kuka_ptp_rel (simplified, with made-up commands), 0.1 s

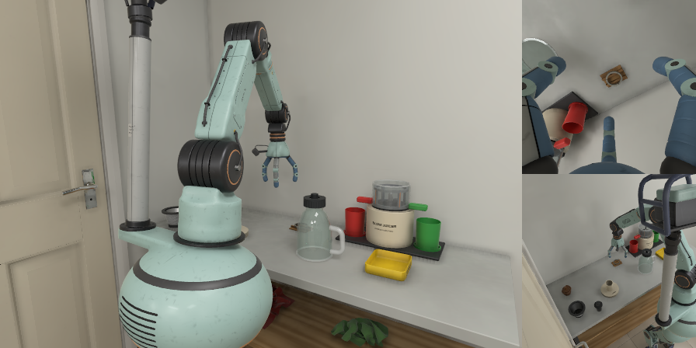R joints -16 22 101 -3 50 -7, 472 132 217, 2 0 -100, 91 42 2, 115, tips 0 -65 147, 57 33 146, -57 33 147. Torso joints 298. Base. Camera -547 -523 449, 80 58 -17, 58 -81 -2

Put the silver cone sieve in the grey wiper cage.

PTP_REL {A1 -2.70, A2 0.58, A3 0.18, A4 -0.47, A5 -0.63, A6 3.02}
GRIP(122.9)
